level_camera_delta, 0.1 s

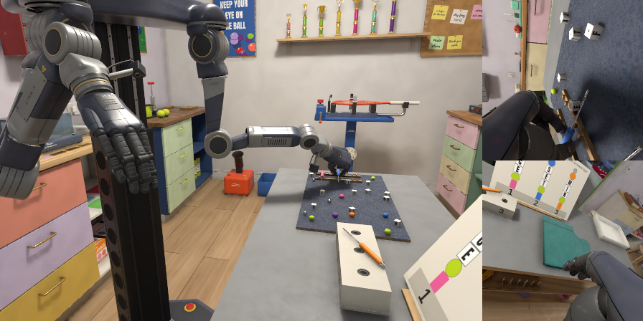R -189 162 493, 0 100 0, 75 0 -66, 96, tips 15 -12 123, 21 106 124, 4 106 125, -13 107 122, -28 104 102. L 363 377 1119, 18 74 65, -96 0 27, 0, tips 15 -36 125, 17 -56 126, 7 -44 66, -9 -40 59, -21 -39 54. Base. Camera 412, 0 28 96, 100 2 0

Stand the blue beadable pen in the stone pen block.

R500500500 L497474486498499501500t501490497i501510497m500500498r499499499l500500499 B500500500
